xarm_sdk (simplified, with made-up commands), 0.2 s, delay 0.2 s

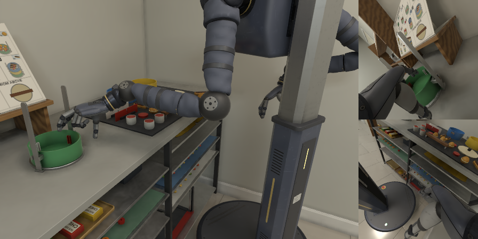R 118 -201 810, -38 7 -92, 63 74 -21, 96, tips 15 -12 123, 21 106 124, 4 106 125, -13 107 122, -28 104 102. L 284 652 872, 10 42 -90, -18 -88 -43, 96, tips 15 12 123, 23 -105 125, 6 -106 125, -10 -40 69, -21 -39 61. Base. Camera -576 800 1253, 77 -51 -39, -55 -84 0
right.set_servo_cartesian([118.4, -201.1, 810.0, -167.2, -19.1, 135.2])
right.set_gripper_position(850)
right.move_thumb(15.0, -12.1, 123.1)
right.move_index(21.1, 105.7, 124.2)
right.move_middle(4.0, 106.4, 125.3)
right.move_ring(-12.5, 106.8, 121.6)
right.move_little(-28.2, 104.4, 102.2)
left.set_servo_cartesian([284.1, 652.4, 871.7, -154.6, -0.6, -12.1])
left.set_gripper_position(850)
left.move_thumb(14.9, 11.7, 122.9)
left.move_index(23.5, -105.2, 124.5)
left.move_middle(6.0, -106.2, 125.0)
left.move_ring(-10.0, -39.5, 69.4)
left.move_little(-21.1, -39.2, 60.8)
base.move(0.0, 0.0, 0.0)

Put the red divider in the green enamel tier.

right.move_thumb(14.9, -12.0, 123.1)
right.move_index(21.1, 105.6, 124.3)
right.move_middle(3.9, 106.3, 125.3)
right.move_ring(-12.6, 106.7, 121.6)
right.move_little(-28.2, 104.3, 102.2)
left.set_servo_cartesian([293.6, 639.1, 884.0, -156.1, -0.4, -14.6])
left.set_gripper_position(776)
left.move_thumb(14.9, -0.1, 124.8)
left.move_index(23.4, -97.8, 125.6)
left.move_middle(6.0, -98.2, 125.9)
left.move_ring(-9.9, -40.0, 67.0)
left.move_little(-21.1, -39.2, 59.8)
